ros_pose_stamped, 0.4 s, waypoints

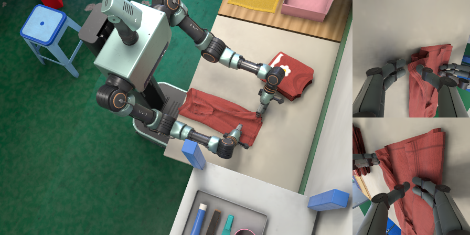R 546 -39 28, -1 62 -78, -5 -78 -62, 4, tips 0 -11 146, 12 10 146, -12 10 146. L 600 90 28, -3 -53 -85, -6 -85 53, 21, tips 0 19 145, 12 -19 146, -12 -19 146. Base. Camera 709 -450 1695, -27 19 -94, 88 46 -16
right_pose: {position: {x: 0.5456, y: -0.0393, z: 0.0280}, orientation: {x: -0.944, y: 0.021, z: 0.011, w: 0.328}}
right_gripper: {position: 0.0035}
right_thumb: {thumb_x: 0.0000, thumb_y: -0.0108, thumb_z: 0.1457}
right_index: {index_x: 0.0115, index_y: 0.0101, index_z: 0.1463}
right_middle: {middle_x: -0.0115, middle_y: 0.0096, middle_z: 0.1465}
left_pose: {position: {x: 0.6005, y: 0.0901, z: 0.0276}, orientation: {x: 0.961, y: -0.033, z: -0.008, w: 0.274}}
left_gripper: {position: 0.0207}
left_thumb: {thumb_x: 0.0000, thumb_y: 0.0188, thumb_z: 0.1451}
left_index: {index_x: 0.0115, index_y: -0.0190, index_z: 0.1463}
left_middle: {middle_x: -0.0115, middle_y: -0.0191, middle_z: 0.1463}
base: {forward: 0.0000, left: 0.0000, turn_left: 0.000}

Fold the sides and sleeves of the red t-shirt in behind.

right_pose: {position: {x: 0.5455, y: -0.0392, z: 0.0279}, orientation: {x: -0.944, y: 0.021, z: 0.011, w: 0.328}}
right_gripper: {position: 0.0040}
right_thumb: {thumb_x: 0.0000, thumb_y: -0.0112, thumb_z: 0.1458}
right_index: {index_x: 0.0115, index_y: 0.0108, index_z: 0.1467}
right_middle: {middle_x: -0.0115, middle_y: 0.0103, middle_z: 0.1468}
left_pose: {position: {x: 0.5959, y: 0.0867, z: 0.0264}, orientation: {x: 0.961, y: -0.033, z: -0.009, w: 0.274}}
left_gripper: {position: 0.0115}
left_thumb: {thumb_x: 0.0000, thumb_y: 0.0155, thumb_z: 0.1454}
left_index: {index_x: 0.0115, index_y: -0.0157, index_z: 0.1462}
left_middle: {middle_x: -0.0115, middle_y: -0.0158, middle_z: 0.1462}
base: {forward: 0.0000, left: -0.0002, turn_left: 0.000}
